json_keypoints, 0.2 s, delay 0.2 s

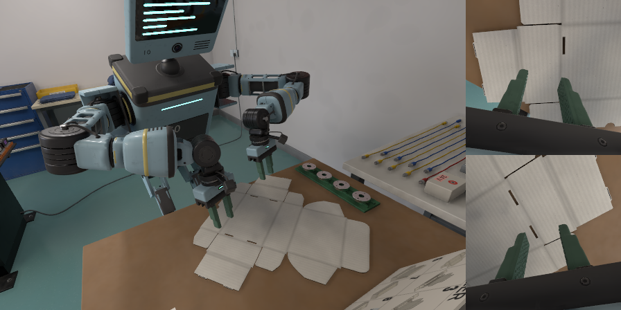R 548 -117 102, 15 4 -99, 18 -98 -1, 40. L 450 147 89, 16 4 -99, 18 -98 -1, 40. Base. Camera 1008 -389 575, -72 51 -46, 61 79 -9
{"right": {"points": [529.7, -121.8, 220.6, 542.7, -87.8, 102.4, 553.8, -146.9, 101.9]}, "left": {"points": [431.0, 141.9, 207.1, 455.8, 117.5, 88.4, 444.8, 176.6, 89.1]}, "base": [0.0, 0.0, 0.000]}

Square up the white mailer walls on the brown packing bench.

{"right": {"points": [546.4, -109.9, 174.8, 564.0, -75.1, 57.4, 577.2, -133.7, 57.4]}, "left": {"points": [424.8, 135.9, 172.4, 455.2, 112.9, 54.7, 442.2, 171.5, 55.2]}, "base": [-0.1, -0.1, 0.000]}
